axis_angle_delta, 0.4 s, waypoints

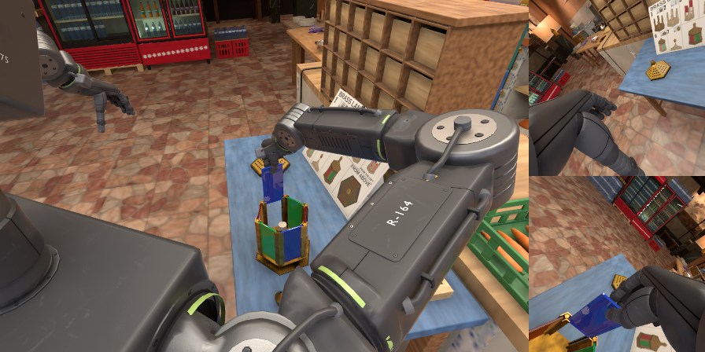R 561 -31 251, 5 6 -100, 72 69 8, 0, tips 13 33 104, 20 45 106, 5 45 105, -9 36 47, -18 35 43. L 478 338 386, 0 0 -100, -100 0 0, 81, tips 13 10 103, 18 -89 104, 3 -90 105, -11 -90 102, -24 -88 86. Base. Camera 0 -252 683, 73 32 -60, 36 -93 -6

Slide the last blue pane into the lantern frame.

right position: -0.1 0.0 -5.8; rotation: 0.39 -0.60 -0.70 0.8; thumb: 0.2 1.1 -0.4; index: -0.1 -0.7 -0.2; middle: 0.0 -0.6 -0.3; ring: 0.0 0.0 0.0; little: 0.0 0.0 0.0
left position: 0.0 0.0 0.0; rotation: -0.99 -0.14 -0.03 0.1
base: 0.0 0.0 0.0
